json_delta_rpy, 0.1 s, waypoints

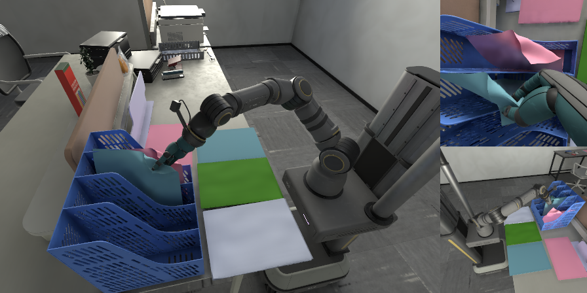R 654 31 260, 81 54 -23, 7 -47 -88, 0, tips 13 34 102, 14 46 103, 6 37 53. Camera 573 419 687, -16 -71 -69, -98 20 2

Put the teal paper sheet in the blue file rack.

{"arm": {"position": {"x": 0.0, "y": -1.3, "z": -2.6}, "rotation": {"roll": -0.2, "pitch": 0.1, "yaw": 0.0}, "thumb": {"thumb_x": 0.0, "thumb_y": 4.6, "thumb_z": -1.6}, "index": {"index_x": 0.4, "index_y": -4.8, "index_z": -1.8}, "middle": {"middle_x": 0.0, "middle_y": 0.1, "middle_z": 0.4}}}
